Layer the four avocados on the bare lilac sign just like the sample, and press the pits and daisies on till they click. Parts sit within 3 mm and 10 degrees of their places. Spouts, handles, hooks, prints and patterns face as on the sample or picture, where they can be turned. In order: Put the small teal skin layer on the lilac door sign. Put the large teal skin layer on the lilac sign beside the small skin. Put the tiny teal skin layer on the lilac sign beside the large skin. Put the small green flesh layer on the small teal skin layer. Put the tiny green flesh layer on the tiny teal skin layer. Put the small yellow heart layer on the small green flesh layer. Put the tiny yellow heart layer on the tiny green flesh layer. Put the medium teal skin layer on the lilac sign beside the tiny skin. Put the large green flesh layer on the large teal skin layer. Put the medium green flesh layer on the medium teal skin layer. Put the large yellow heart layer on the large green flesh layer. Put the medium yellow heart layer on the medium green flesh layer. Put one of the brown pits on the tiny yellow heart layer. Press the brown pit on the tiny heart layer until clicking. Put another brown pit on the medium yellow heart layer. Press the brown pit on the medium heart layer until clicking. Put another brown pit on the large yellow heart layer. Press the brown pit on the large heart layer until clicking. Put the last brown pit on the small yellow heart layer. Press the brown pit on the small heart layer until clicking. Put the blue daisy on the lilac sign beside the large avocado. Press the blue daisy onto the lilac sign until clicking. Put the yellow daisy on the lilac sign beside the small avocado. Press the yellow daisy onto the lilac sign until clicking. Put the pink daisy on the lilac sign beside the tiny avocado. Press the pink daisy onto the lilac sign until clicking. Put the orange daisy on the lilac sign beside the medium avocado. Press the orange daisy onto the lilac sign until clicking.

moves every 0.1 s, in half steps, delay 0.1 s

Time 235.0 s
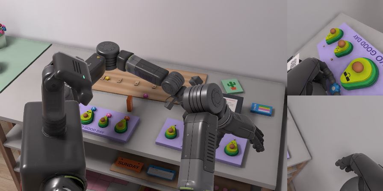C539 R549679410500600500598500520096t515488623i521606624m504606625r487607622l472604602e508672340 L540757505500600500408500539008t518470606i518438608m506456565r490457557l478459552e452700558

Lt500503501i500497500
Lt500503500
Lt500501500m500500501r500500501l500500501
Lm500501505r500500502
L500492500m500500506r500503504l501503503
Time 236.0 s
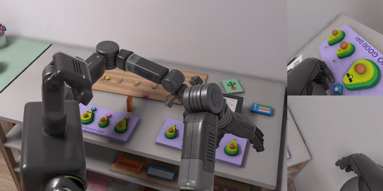C539 R549679410500600500598500521096t515488623i521606624m504606625r487607622l472604602e507672340 L540754506500600500408500539012t518473607i517434608m506457574r490459563l478461557e452699558

L498496499r500500502l500500502
hold
Lt500495499i501505500r500501502
Ll501500501
Lt500495500i501505500
Li500505500
Li500505500
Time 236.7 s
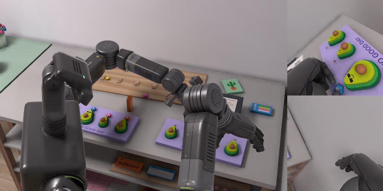C539 R549679410500600500598500521096t515488623i521606624m504606625r487607622l472604602e507672340 L540754506500600500408500539005t518468606i518439608m506457574r490459566l479461559e452699558

Lt499498500i500505500
Lt500497500i501505500
Lt500497500i501505500
Lt500497500i500505500
Lt500497500i500503500
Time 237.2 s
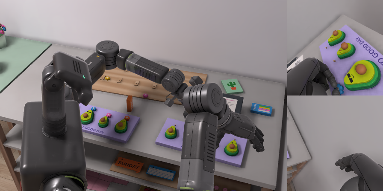C539 R549679410500600500598500521096t515488623i521606624m504606625r487607622l472604602e507672340 L540754506500600500408500539000t518464607i519446608m506457574r490459566l479461560e452699558

Lt500497500
Lt500496500
L499502498t500495499
L499508498t500498498i500503498
L498514499t501498498i501503498m500500498r500500498l500500498
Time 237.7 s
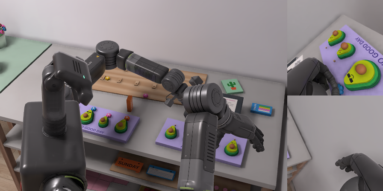C539 R549679410500600500598500521096t515488623i521606624m504606625r487607622l472604602e507672340 L540754506500600500408500539000t517460607i519448608m506457574r490459566l479461560e452699558

L498516499m500500497r500500497l500500497
L496520501t501495497i501505497m500500497
L496524501t501487493i502512493m500500497r500500497l500500498
L496524501t503481488i504517488m500500497r500500497l500500498
L496524501m500500497l501499498
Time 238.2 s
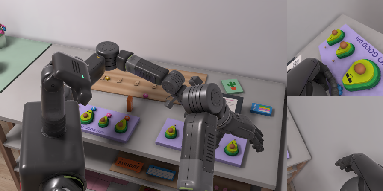C539 R549679410500600500598500521096t515488623i521606624m504606625r487607622l472604602e508672340 L540755505501600500408501539000t518460605i520450606m507456570r490460563l479461557e452700557

Lt503481488m500500497r500500497l501499498
Lm500500497l501499498
L494524502i504517489m500500497r500499497l500500498
L494522502t503481489r500500498l500500498
L494506502t502488494i502509494m500500501r499500500l500500501
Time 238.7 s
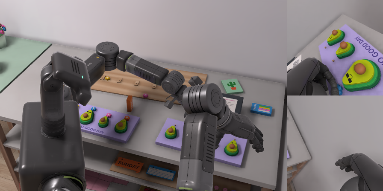C539 R549679410500600500598500521096t515488623i521606624m504606625r487607622l472604602e508672340 L540755505501600500408501539000t518460605i520450606m507456565r491459558l479460553e453700557

L491486505t500501500i499495500m500502504r500502503l501502503e496486501
L482454516501494502500t500510500i498484502m500500507r500500507l500501506
L468424528499486498500t500505502i499494502r500500505
L445430547500478500500t500507502i499493502m499499504r500499503
L426454562500470500500t500509502i499493500r500500502l500500502
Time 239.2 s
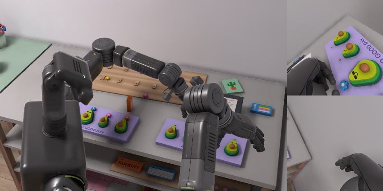C539 R549679410500600500598500521096t515488623i521606624m504606625r487607622l472604602e507672340 L536746509500600500406500533002t517466606i518440608m507457571r490460564l479461558e448696559

L417480575500464500500t500509500m500500502r500500502
L416492578500464500500i499494500m500500502
L416498578501464502500
L415498576501464502500i500499500
L415498576501464502500
